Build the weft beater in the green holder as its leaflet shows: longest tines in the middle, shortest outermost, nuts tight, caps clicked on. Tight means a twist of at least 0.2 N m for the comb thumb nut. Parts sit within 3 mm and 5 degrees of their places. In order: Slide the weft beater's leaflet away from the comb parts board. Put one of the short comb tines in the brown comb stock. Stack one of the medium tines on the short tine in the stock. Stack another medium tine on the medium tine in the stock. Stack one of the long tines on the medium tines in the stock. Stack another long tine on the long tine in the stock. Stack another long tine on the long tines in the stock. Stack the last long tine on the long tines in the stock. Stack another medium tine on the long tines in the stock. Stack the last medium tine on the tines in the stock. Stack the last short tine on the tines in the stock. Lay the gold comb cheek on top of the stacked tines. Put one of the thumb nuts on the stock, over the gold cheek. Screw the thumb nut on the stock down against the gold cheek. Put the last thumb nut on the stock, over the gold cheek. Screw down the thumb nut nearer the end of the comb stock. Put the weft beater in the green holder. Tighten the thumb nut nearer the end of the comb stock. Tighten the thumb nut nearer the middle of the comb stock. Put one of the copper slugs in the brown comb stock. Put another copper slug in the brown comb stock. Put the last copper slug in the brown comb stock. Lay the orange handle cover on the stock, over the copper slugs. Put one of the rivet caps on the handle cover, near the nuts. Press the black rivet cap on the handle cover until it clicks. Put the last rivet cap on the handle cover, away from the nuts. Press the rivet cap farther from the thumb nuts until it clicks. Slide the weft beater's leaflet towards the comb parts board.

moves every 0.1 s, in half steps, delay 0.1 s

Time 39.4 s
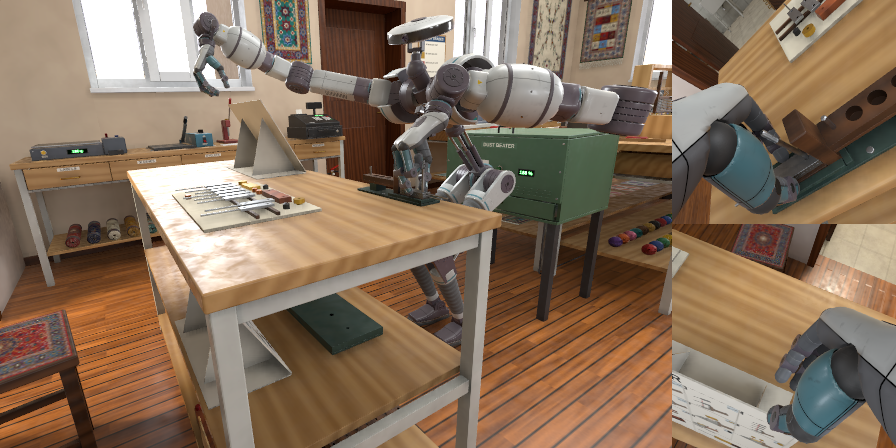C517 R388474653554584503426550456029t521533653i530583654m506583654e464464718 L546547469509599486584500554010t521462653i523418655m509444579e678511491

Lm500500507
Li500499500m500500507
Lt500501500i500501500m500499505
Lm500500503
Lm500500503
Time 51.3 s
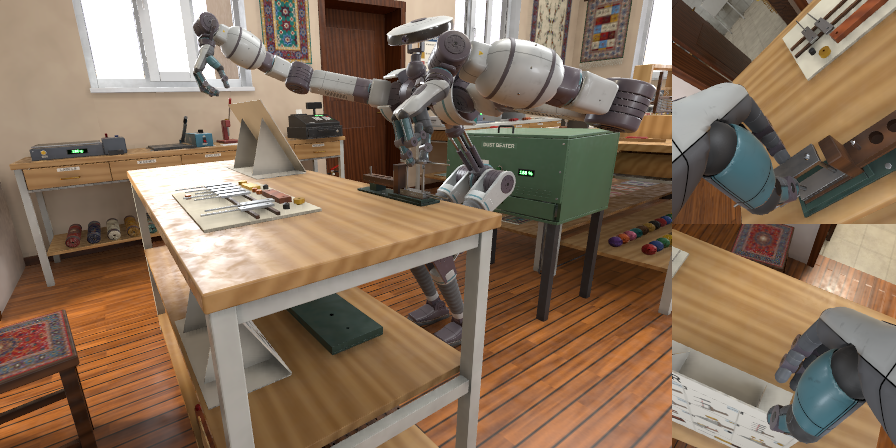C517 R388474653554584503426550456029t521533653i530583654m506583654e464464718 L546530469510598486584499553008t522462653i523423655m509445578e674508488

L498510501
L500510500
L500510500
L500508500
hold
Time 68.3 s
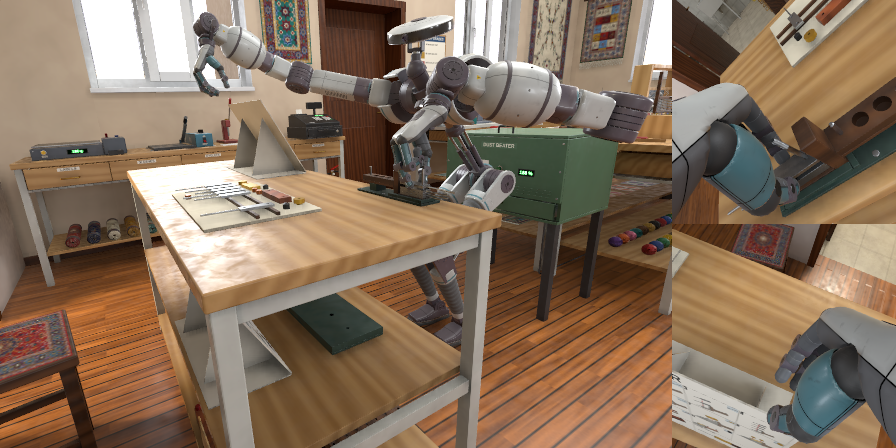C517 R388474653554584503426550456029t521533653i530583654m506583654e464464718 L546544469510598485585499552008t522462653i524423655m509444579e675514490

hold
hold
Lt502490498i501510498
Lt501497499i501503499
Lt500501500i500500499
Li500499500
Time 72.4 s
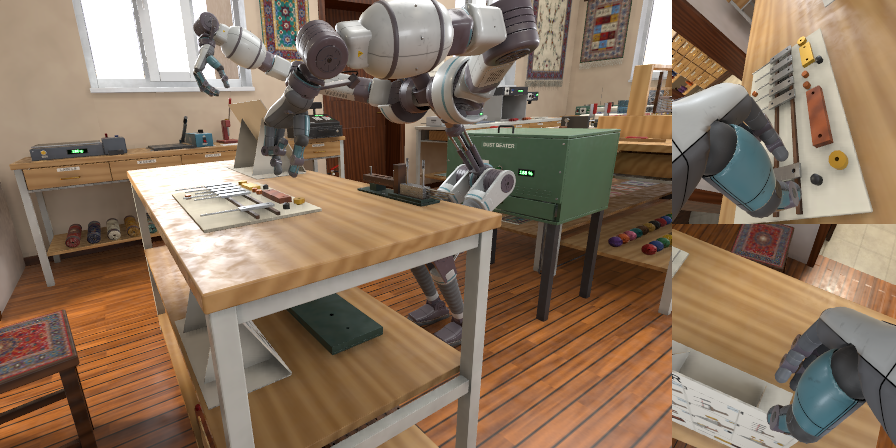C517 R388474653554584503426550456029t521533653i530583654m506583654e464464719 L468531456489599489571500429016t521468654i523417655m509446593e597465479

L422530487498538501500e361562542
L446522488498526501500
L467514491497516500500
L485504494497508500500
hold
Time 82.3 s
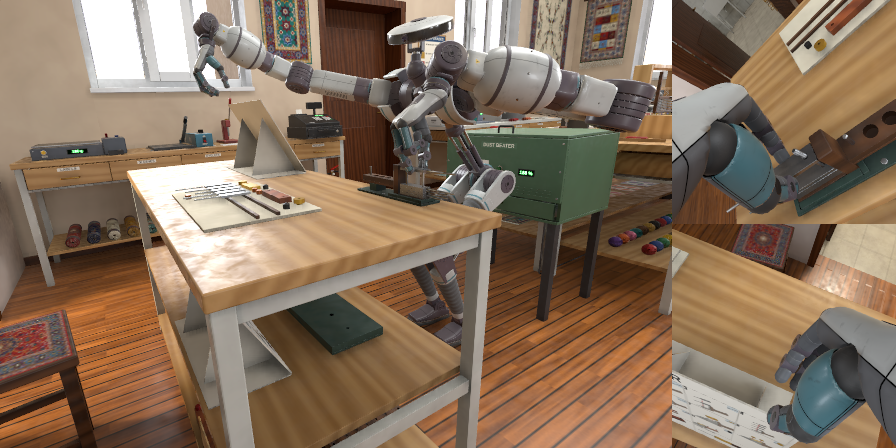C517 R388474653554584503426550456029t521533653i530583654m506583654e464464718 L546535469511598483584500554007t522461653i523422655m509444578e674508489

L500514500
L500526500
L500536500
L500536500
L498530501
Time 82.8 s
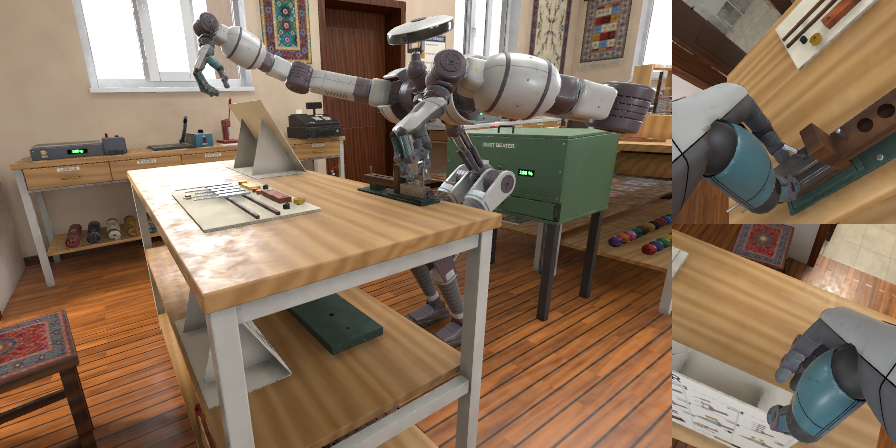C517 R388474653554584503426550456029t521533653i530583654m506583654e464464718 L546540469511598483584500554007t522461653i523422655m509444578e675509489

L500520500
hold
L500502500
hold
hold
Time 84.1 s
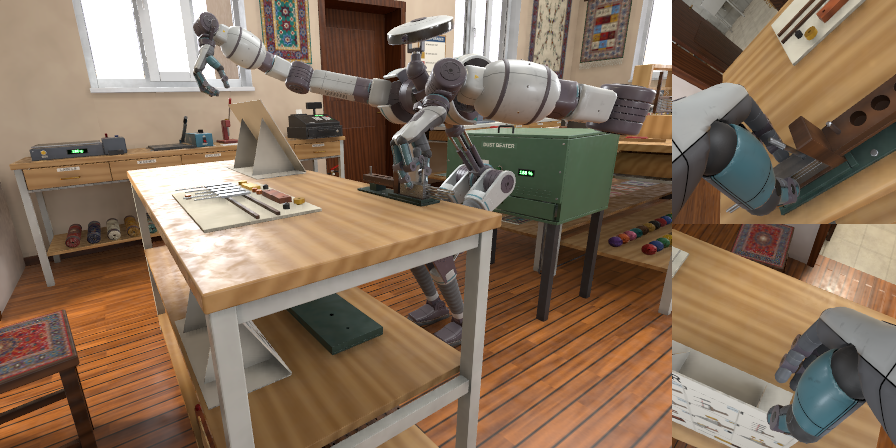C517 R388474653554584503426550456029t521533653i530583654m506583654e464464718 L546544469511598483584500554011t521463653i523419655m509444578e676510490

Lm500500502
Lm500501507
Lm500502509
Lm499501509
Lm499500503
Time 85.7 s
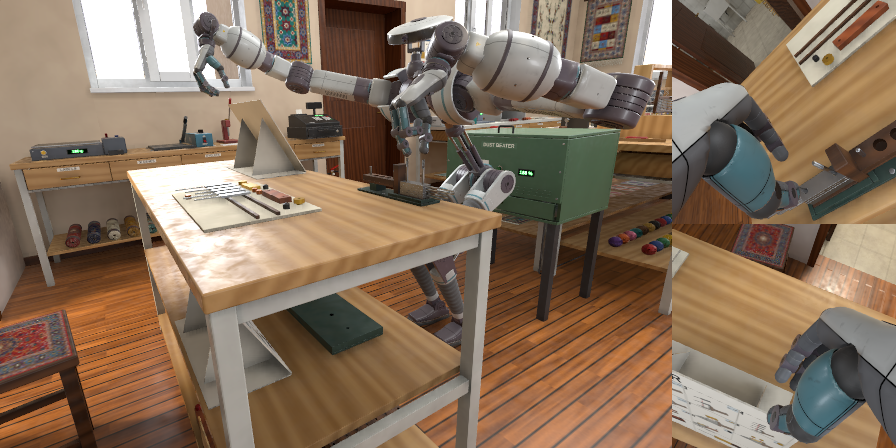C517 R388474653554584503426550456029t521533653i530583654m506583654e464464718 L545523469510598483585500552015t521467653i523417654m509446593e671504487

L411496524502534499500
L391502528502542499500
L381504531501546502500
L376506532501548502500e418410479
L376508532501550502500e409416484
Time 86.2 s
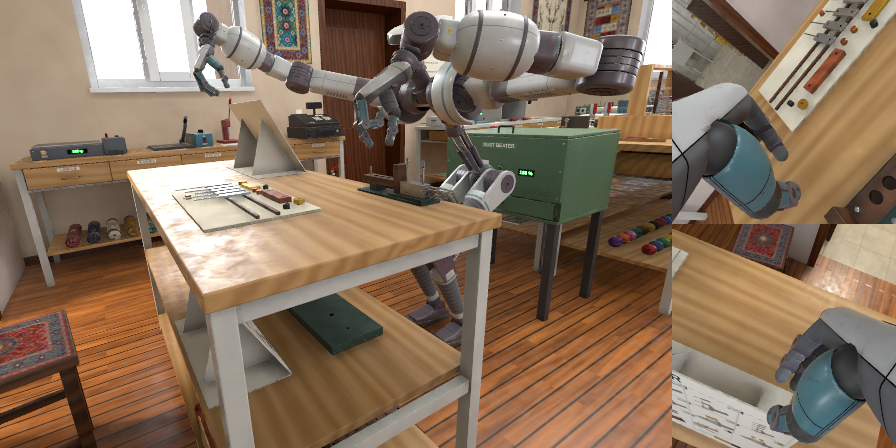C517 R388474653554584503426550456029t521533653i530583654m506583654e464464718 L522519475506598481597499524015t521467653i523417654m509446593e657483480

L376510532503550503500
L375512531503548503500
L375516531503548503500
L375518531503550503500
L375522531501550502500e369482505
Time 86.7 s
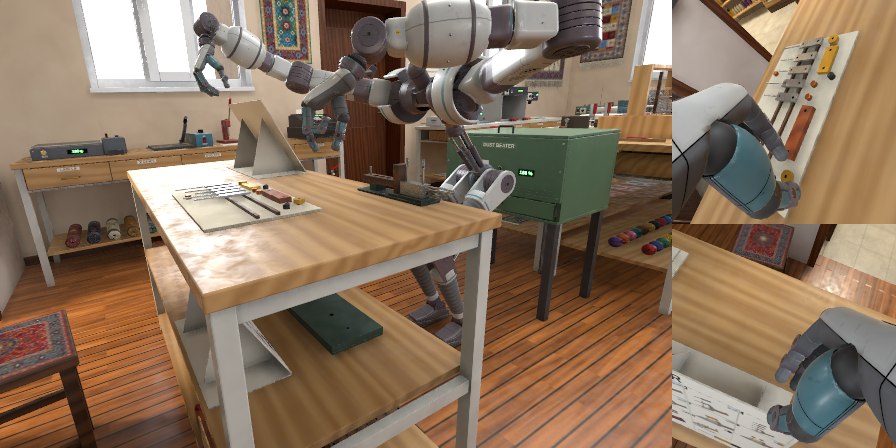C517 R388474653554584503426550456029t521533653i530583654m506583654e464464718 L490521484498598481598498481015t521467653i523417654m509446593e629462478

L375528531501548502500e363504507
L375532531501548502500
L374534529501548502500
L375536531501548502500
L379538530501546502500
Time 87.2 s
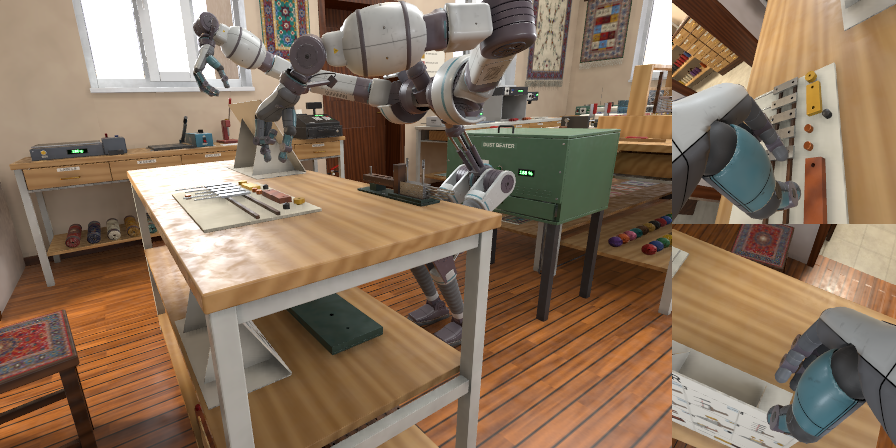C517 R388474653554584503426550456029t521533653i530583654m506583654e464464718 L457528492491598485581498441015t521467653i523417654m509446593e593462481

L388536528501544502500
L405532524500538500500
L423524520500530500500
L446516513498520501500
L467510507498512501500
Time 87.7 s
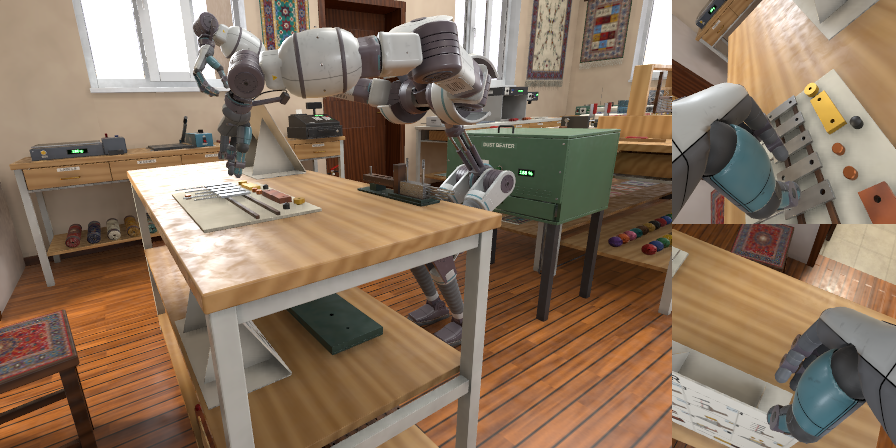C517 R388474653554584503426550456029t521533653i530583654m506583654e464464718 L430536499487599491555499416015t521467653i523417654m509446593e558474493

L486504501498506501500
hold
L500500500
hold
L500504500t500499500
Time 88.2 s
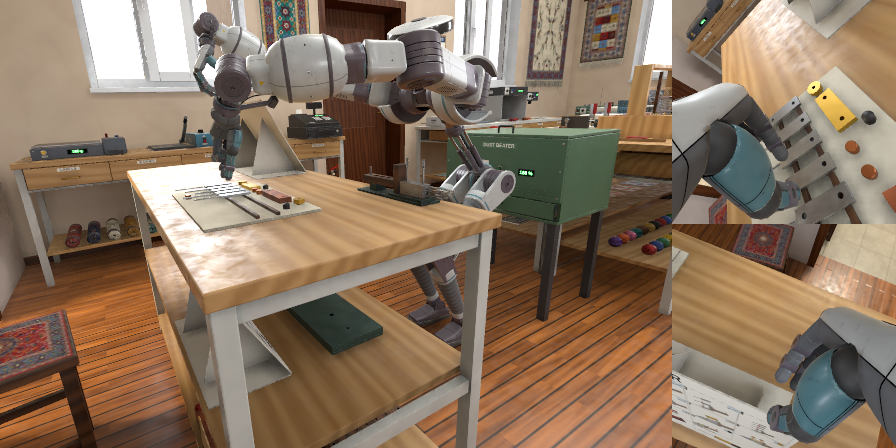C517 R388474653554584503426550456029t521533653i530583654m506583654e464464718 L426538500486599491549499413015t521467653i523417654m509446593e552476497

L500518503t501500500
L499532506t501492499i501507499m500500498
L501538504t500500501i500500501m500499500
L500532503503500500500t499500500i499500500m500500501
L500526500t500489497i501510497m500500499
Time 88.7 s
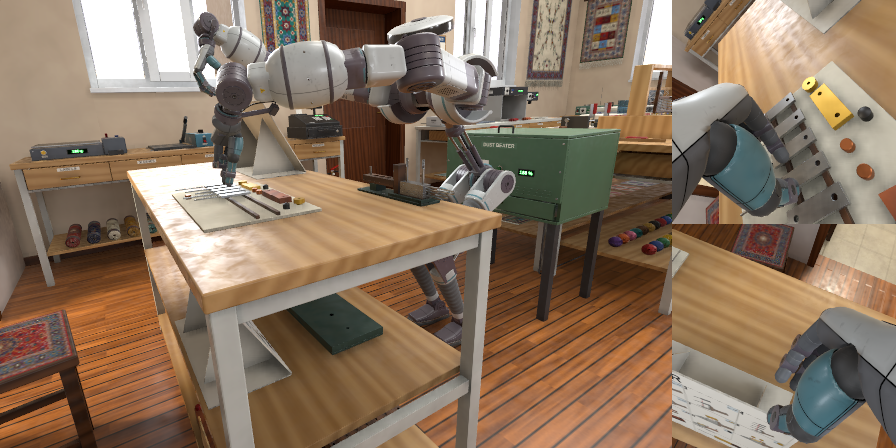C517 R388474653554584503426550456029t521533653i530583654m506583654e464464718 L426542501486599491550499413010t522463653i523420654m509446592e552478497

L500522500t500501500i500501500m500500501
L500520500t500503501
L500518500m500500501
L500512500t500503501
hold
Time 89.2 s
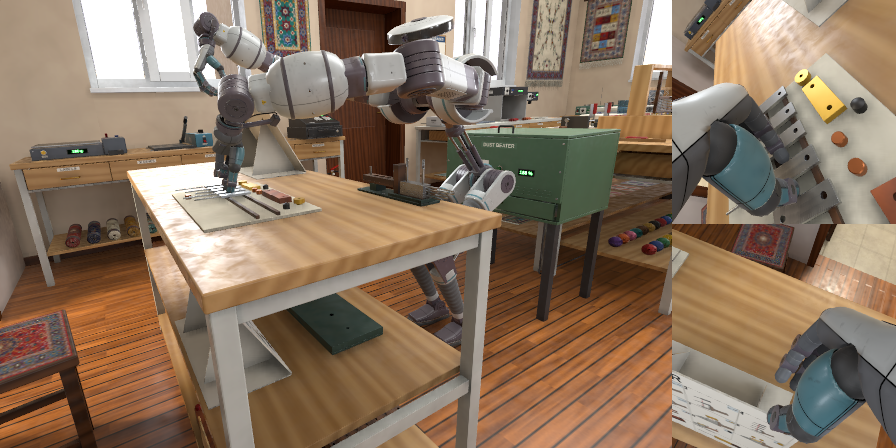C517 R388474653554584503426550456029t521533653i530583654m506583654e464464718 L426548501486599492550500413010t521464653i523420655m509446593e552481496

hold
Lt500496500i500502500
Lt500497500i500501500
Lt501491498i501507498m500500498
L500504500t501487496i502512497m500501496
Lt501485496i502513497
Lt501487496m500500496
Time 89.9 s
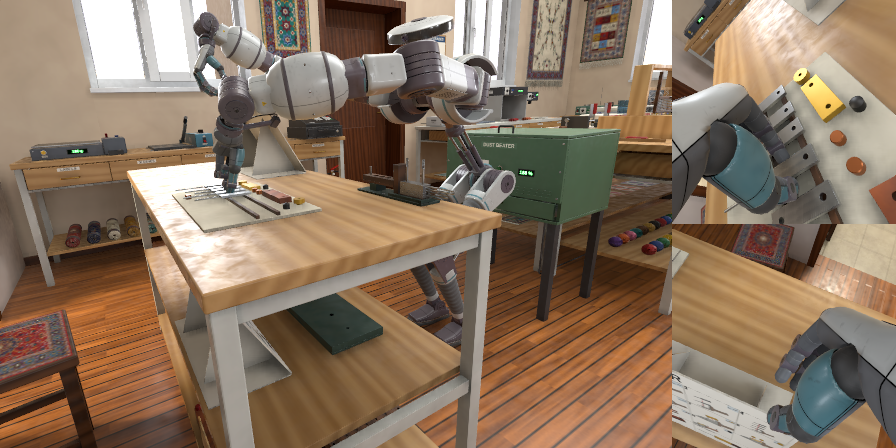C517 R388474653554584503426550456029t521533653i530583654m506583654e464464718 L426549501486599492550500413007t521461653i523422654m509446590e552482496

Lm500500496
Li502512496m500500496
Lm500500496
L500496500
L500480500m500500496
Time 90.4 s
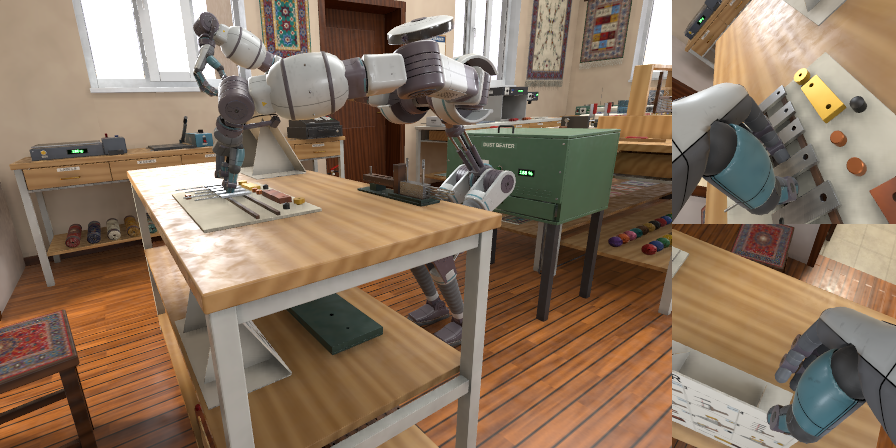C517 R388474653554584503426550456029t521533653i530583654m506583654e464464718 L426549501485599492550501413007t521461653i524422654m509446585e552482496

L506462498499498498500
L522448495498492501500t502487497m500499497
L544446490498484501500
L570452481500474500500
L593456475502464499500m500499499
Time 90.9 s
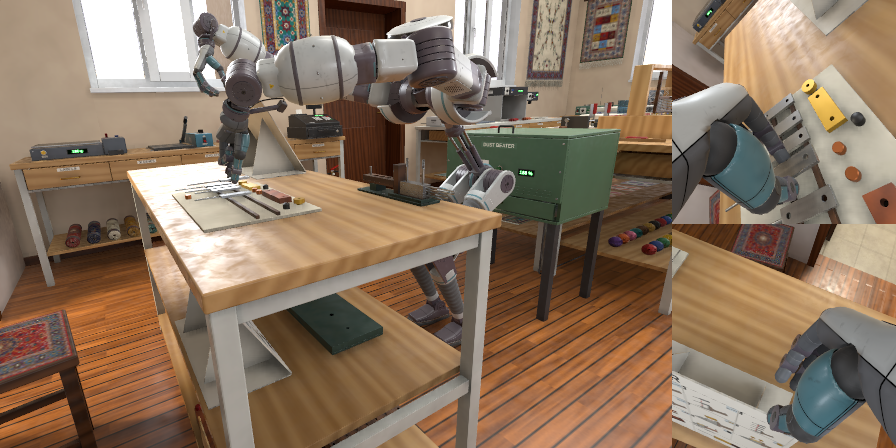C517 R388474653555584503426550456029t521533653i530583654m506583654e464464718 L431539500486599490556499417007t521461653i524422654m509445580e559475493

L611456471501458502500
L621454470501454502500
L624456471500452500500
L624462471502452499500
L621468470502452499500
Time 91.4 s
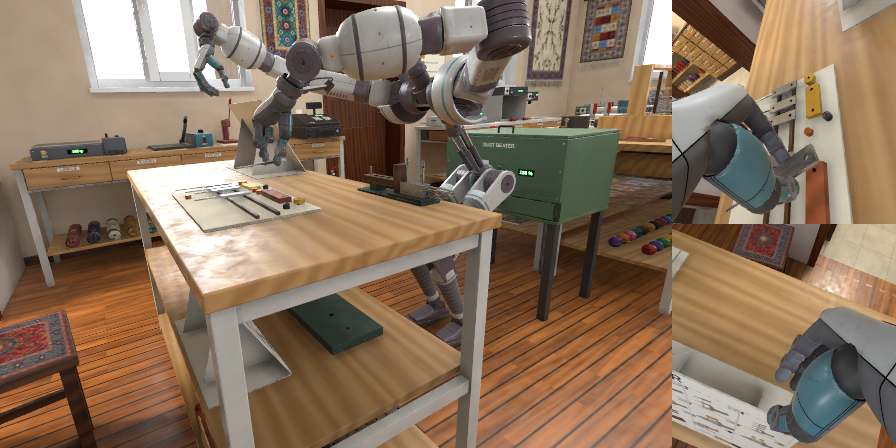C517 R388474653554584503426550456029t521533653i530583654m506583654e464464718 L461528492490598485584500446008t521461653i524422654m509444579e594462481

L621474467502452499500
L621478467500452500500
L621484467500452500500e627532496
L621488467500452497500e621552499
L620490466500452497500e613568502
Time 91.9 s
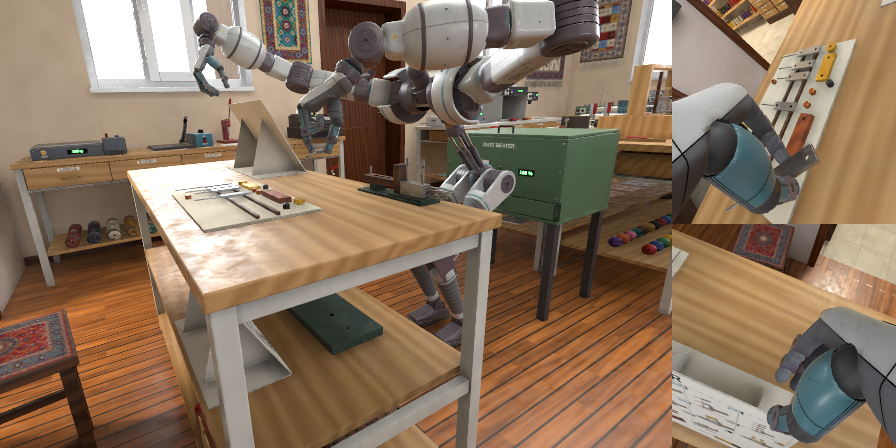C517 R388474653554584503426550456029t521533653i530583654m506583654e464464718 L493522484496598483599502486008t521461653i524422654m509444579e630463478

L620492466500452497500e607580507
L623496466499452498500
L621496465497452497500
L618494464499452496500
L613494467499454496500
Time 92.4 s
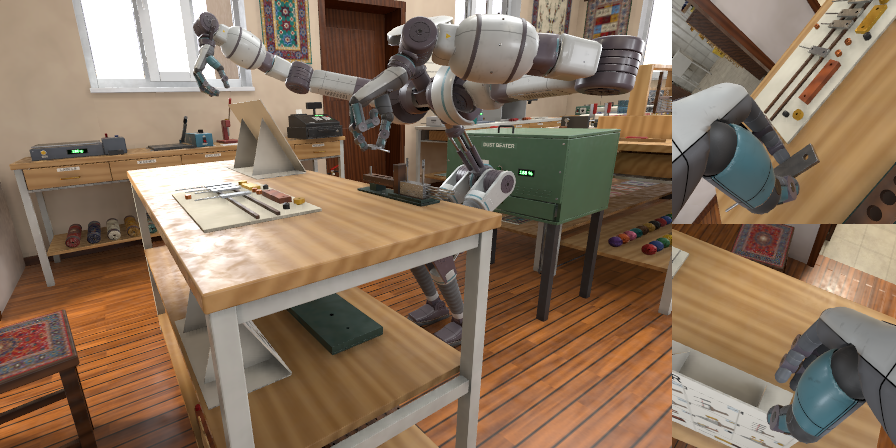C517 R388474653554584503426550456029t521533653i530583654m506583654e464464718 L524521475502598483596502528008t521461653i524422654m509444579e658486481

L601500471499460496500e552576525
L583510475499468496500
L559518480499476496500
L532524489
L512520493499494496500
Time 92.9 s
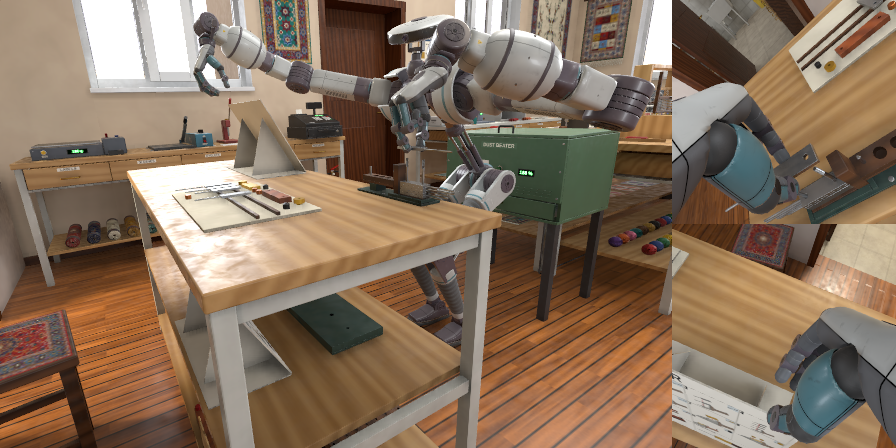C517 R388474653554584503426550456029t521533653i530583654m506583654e464464719 L545523470507599484584502554008t521461653i524422654m509444579e672506487

L503512497500498497500
hold
hold
hold
hold
L499500498500500497500
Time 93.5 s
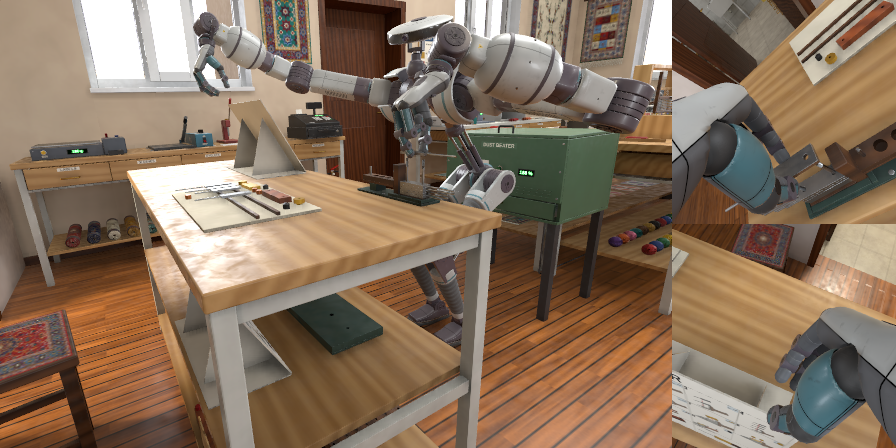C517 R388474653554584503426550456029t521533653i530583654m506583654e464464719 L546525469509598485583501555008t521461653i524422654m509444579e673508488

L499502498
L499506498500502497500
L502510499
L502510499
L500510500
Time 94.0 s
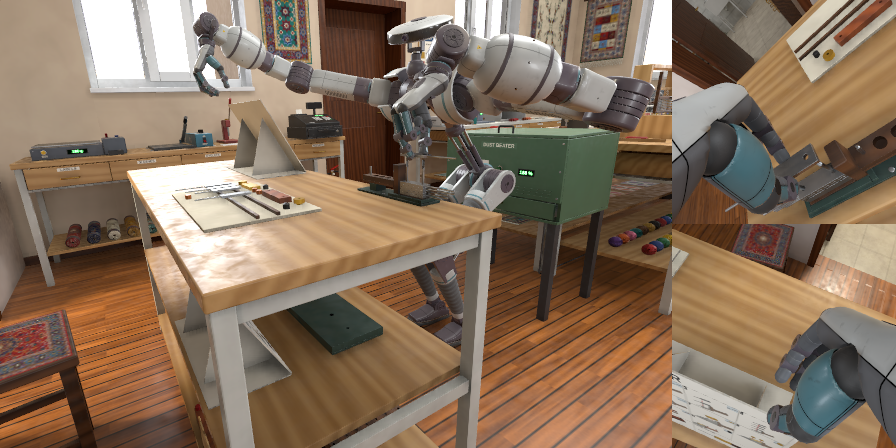C517 R388474653554584503426550456029t521533653i530583654m506583654e464464719 L546526469510598485584500554008t521461653i524422654m509444579e672507487

L498510501
L500512500
L500512500
L500510500
L501510502
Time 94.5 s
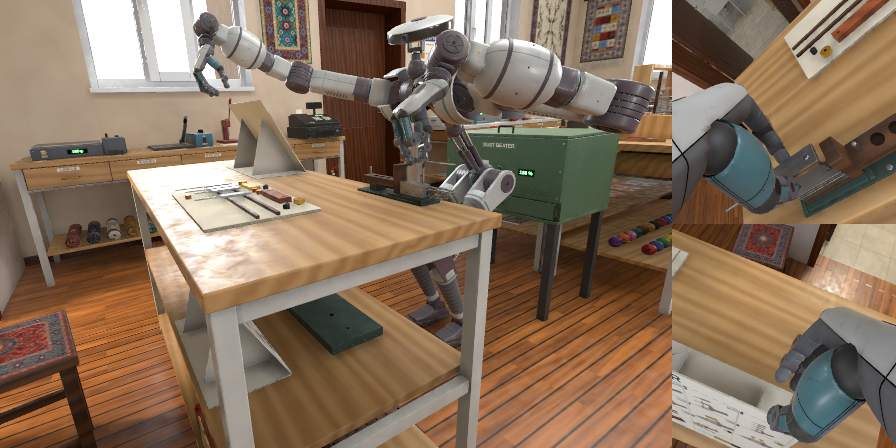C517 R388474653554584503426550456029t521533653i530583654m506583654e464464719 L546530469511598485584499554008t521461653i524422654m509444579e673508488

L501512502
L500512500
L500512500
L500512500
L500512500
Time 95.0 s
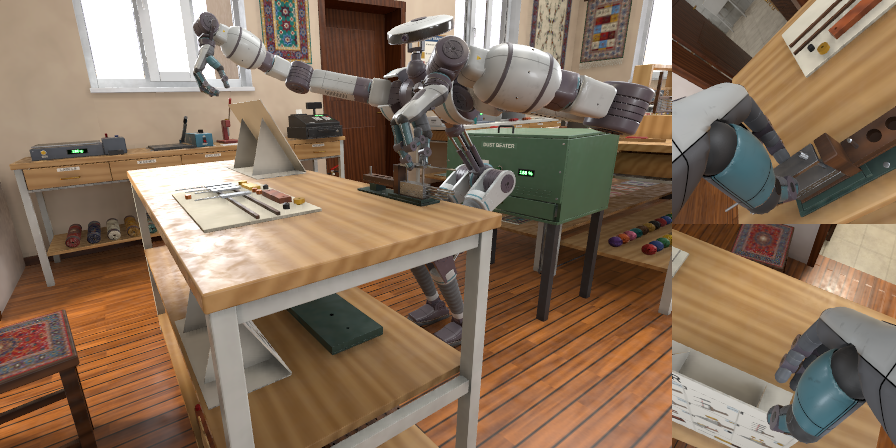C517 R388474653554584503426550456029t521533653i530583654m506583654e464464719 L546533469510598485584500554008t521461653i524422654m509444579e673509488

L500508500
hold
hold
hold
L500510500
L500524500
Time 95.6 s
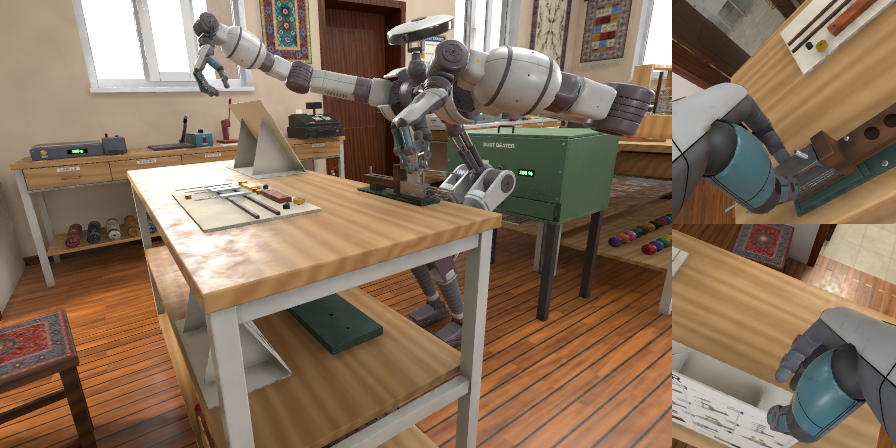C517 R388474653554584503426550456029t521533653i530583654m506583654e464464719 L546534469510598485584500554008t521461653i524422654m509444579e674510489

L500532500
L500532500t503487496
L500524500
L501516502
L500508500
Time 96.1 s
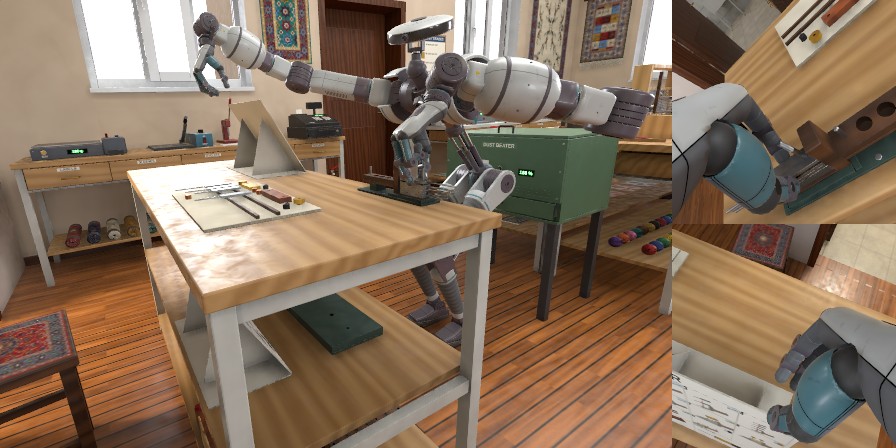C517 R388474653554584503426550456029t521533653i530583654m506583654e464464718 L546542469511598485584499555008t522461653i524422654m509444579e675512490

L500504500
hold
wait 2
Lt501490498i501509498
Lt500497499i500503499
Lt500501500i500499500
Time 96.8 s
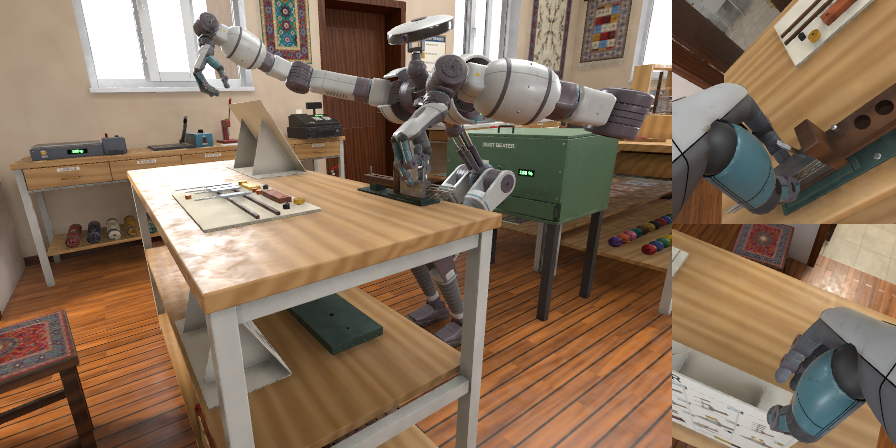C517 R388474653554584503426550456029t521533653i530583654m506583654e464464719 L546542469510598485584500554008t522461653i523422654m509444579e675512490

hold
L500500500
Lt500501500i500499500
Lt500503500i499497500
Lt500504500i499497500
Li500498500m500501502
Lt500502500i500499500m500501507
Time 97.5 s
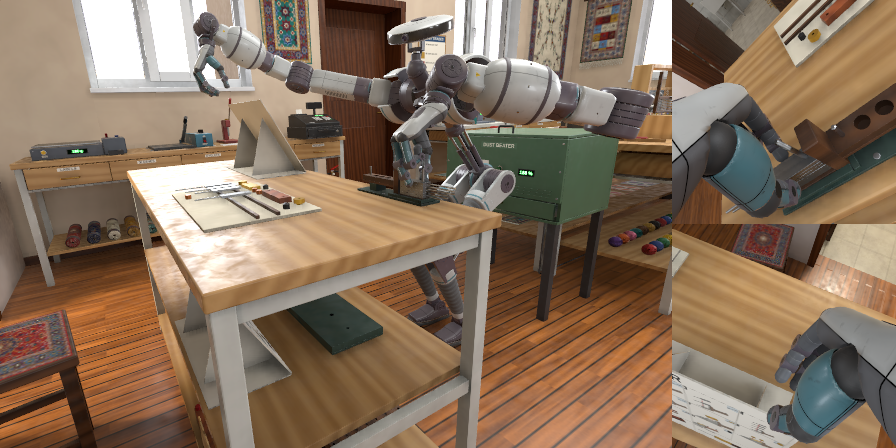C517 R388474653554584503426550456029t521533653i530583654m506583654e464464719 L546542469510598485584500554014t522466653i523418654m509444579e675512490

Li500499500m500502509
Lt500501500m500502506
Li500499500m500501504
Lm500500503
Lm500500503
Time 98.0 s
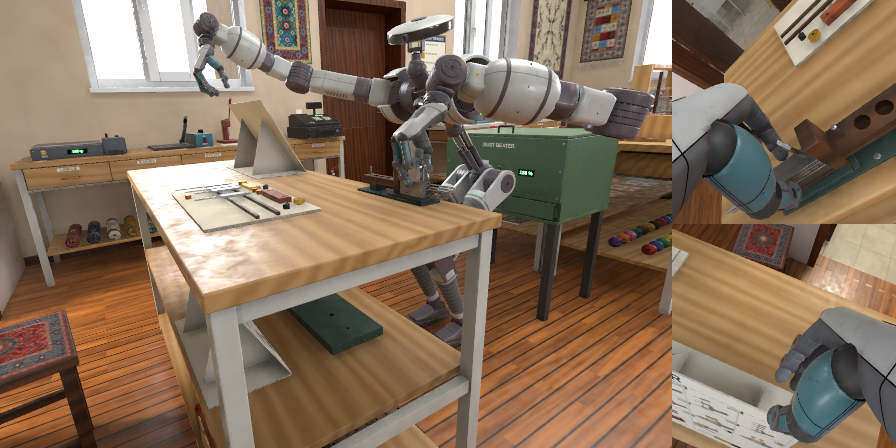C517 R388474653554584503426550456029t521533653i530583654m506583654e464464719 L546542469510598485584500554016t522468653i523416655m509447589e675512490

Lm500499503
hold
Le496516501
Le494528502
Le491530502
Le490532503
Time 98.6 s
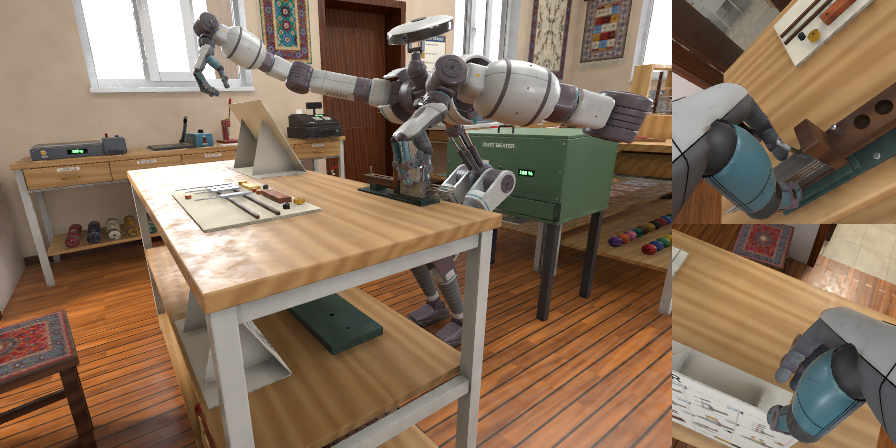C517 R388474653554584503426550456029t521533653i530583654m506583654e464464718 L546542469510598485584500554016t522468653i523416655m509446592e675515490

Le487532503
Le488536505
Le487540506
Le482544507
Le482542507
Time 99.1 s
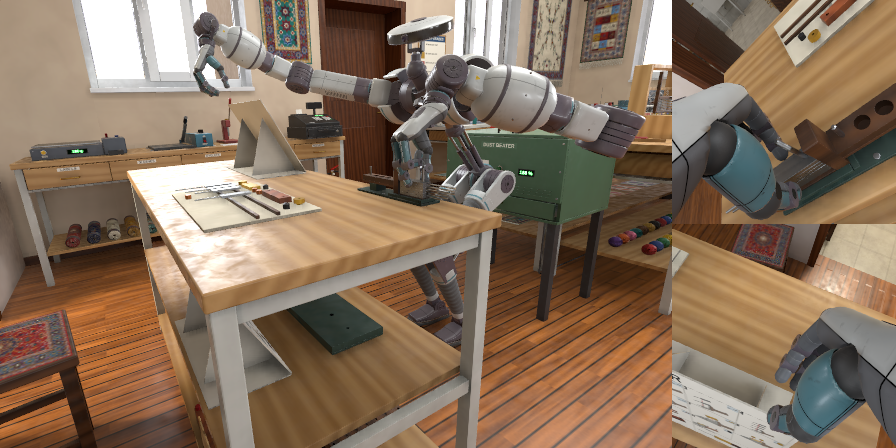C517 R388474653554584503426550456029t521533653i530583654m506583654e464464718 L546542469510598485584500554016t522468653i523416655m509446592e672524491

Le482542507
Le478544508
Le476548509
Le475548510
Le472550513
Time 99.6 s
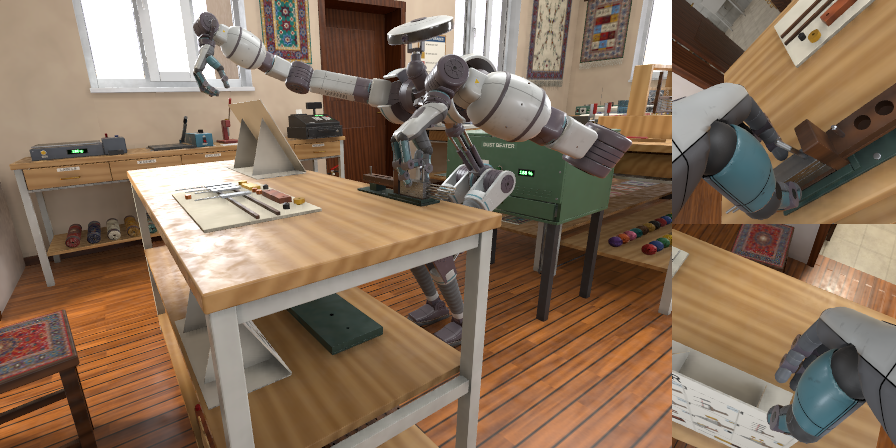C517 R388474653554584503426550456029t521533653i530583654m506583654e464464718 L546542469510598485584500554016t522468653i523416655m509446592e667536493

Le469550513
Le467550514
L500494500i500501500e468540508
L499476498t500497500i500503500e476510496
L500454500t500501500i500499500
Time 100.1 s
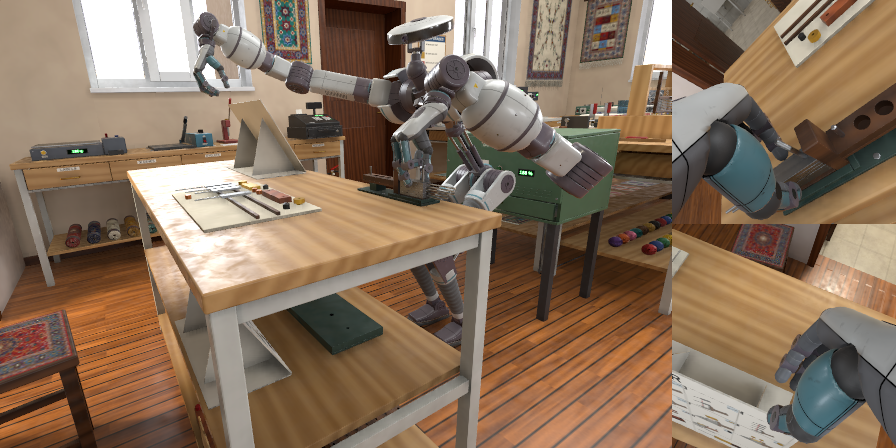C517 R388474653554584503426550456029t521533653i530583654m506583654e464464718 L546542469510598485584500554016t522468653i523416655m509446592e659549497

L498426501t500501500i500499500
L498412501t500501500i500499500e487428459
L490412503500502500500i500501500m500500501e493412457
L479430509500508500500e495414463
L455460521500516500500e487426469
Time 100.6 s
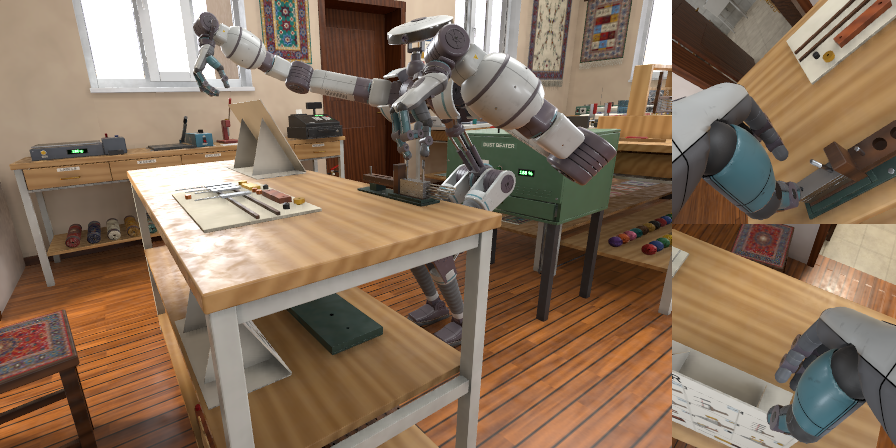C517 R388474653554584503426550456029t521533653i530583654m506583654e464464718 L546526469510598485584500554016t521468653i523416655m509446592e656535489

L436488529503522500500
L429500530501524502500
L432502530501524502500
L435502531501524502500e468468483
L432502530503524503500e450496487
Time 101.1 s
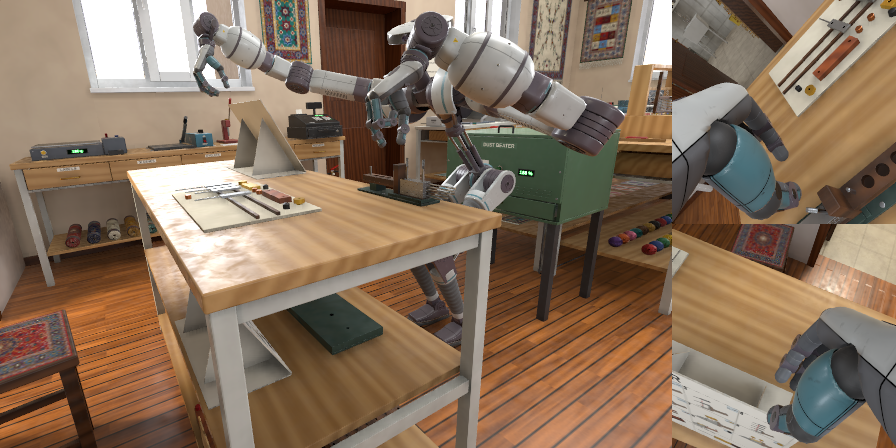C517 R388474653554584503426550456029t521533653i530583654m506583654e464464718 L532519475509598483591499540016t521468653i523417655m509446593e651517482

L430504532503524503500
L427504531500524503500
L420504535500528503500
L404502543501534502500
L391504551500538500500
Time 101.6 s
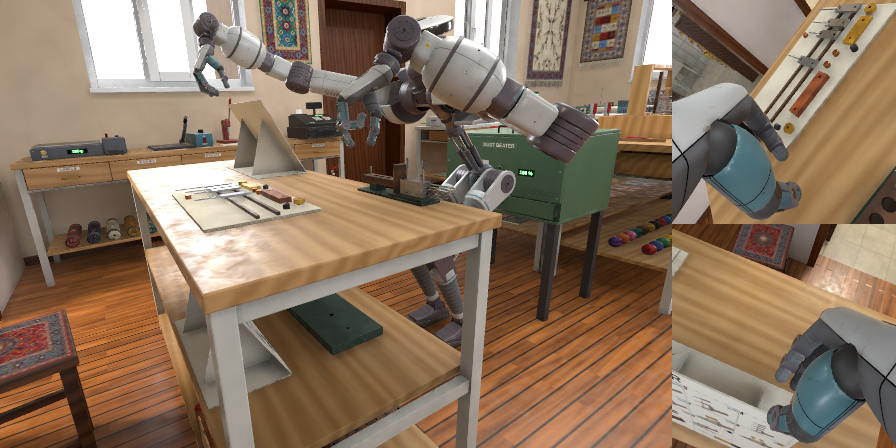C517 R388474653554584503426550456029t521533653i530583654m506583654e464464718 L513520484504598482598499518016t521468653i523417655m509446593e633523479

L386504553500540500500
L384506552501540502500
L386508550501540502500
L389512550500538503500
L389514550500538503500
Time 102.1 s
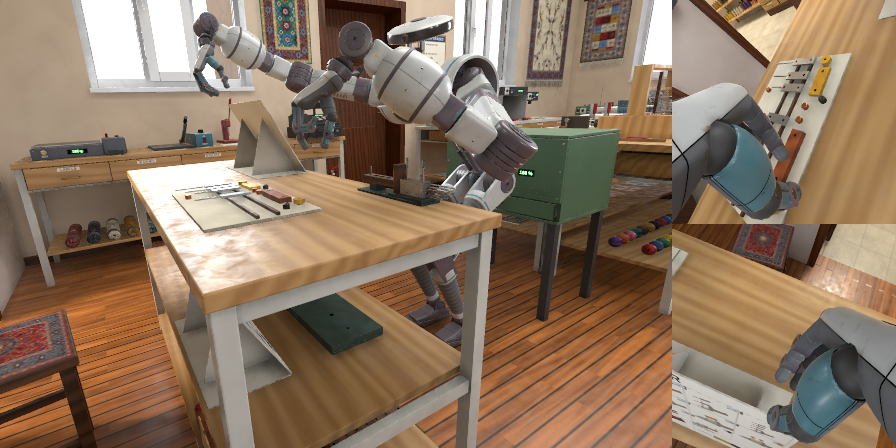C517 R388474653554584503426550456029t521533653i530583654m506583654e464464718 L483521497499599483598498482016t521468653i523417655m509446593e600532484

L386518550501540502500
L386522550501540502500
L386524550500540503500
L386526550500538503500
L387528549498538501500
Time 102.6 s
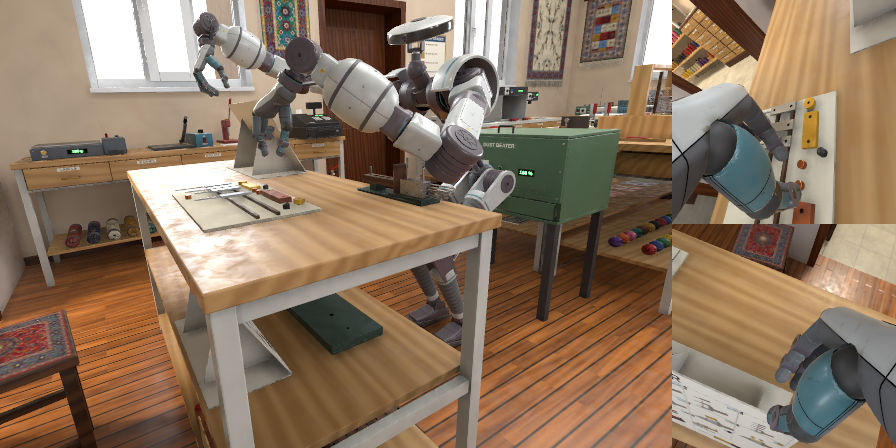C517 R388474653554584503426550456029t521533653i530583654m506583654e464464718 L457525509493599485588499452016t521468653i523417655m509446593e571533494

L387530549500538500500
L387530549501538502500e394484569
L390532546500538503500e396480575
L402530542500534503500
L420522535498528501500
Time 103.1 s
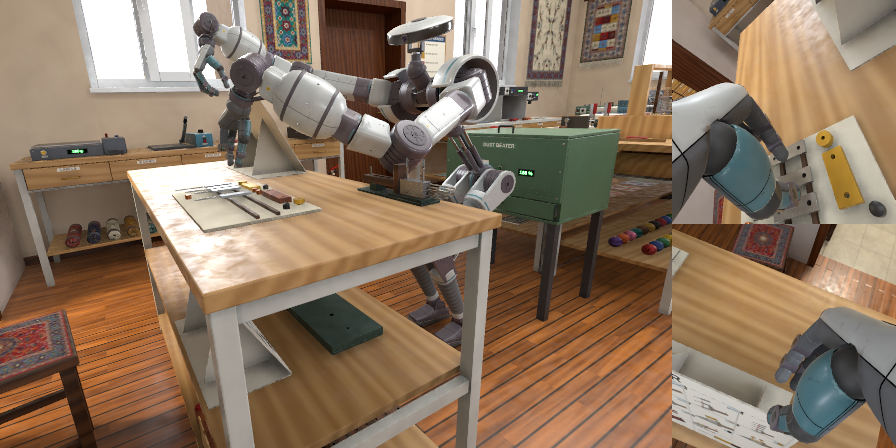C517 R388474653554584503426550456029t521533653i530583654m506583654e464464718 L427533522489599489566499425016t521468653i523417655m509446593e544529510

L441516526498520501500
L460512517498514501500
L478508508
L491504502
hold
